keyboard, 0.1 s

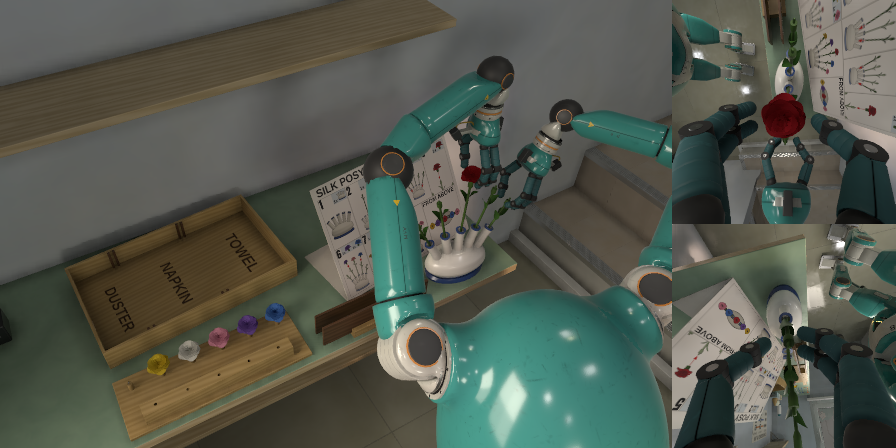R 407 960 1070, -44 88 -20, 36 -3 -93, 28, tips 0 -23 145, 12 22 146, -12 22 146. L 298 836 1018, -4 100 -7, -36 5 93, 60, tips 0 39 145, 12 -38 147, -12 -37 146. Base. Camera 1159, -1 70 72, 100 1 0

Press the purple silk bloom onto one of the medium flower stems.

R> d2 r6 w1 z18 thumb 0 -8 0 index 0 9 0 middle 0 9 0 L> r6 w1
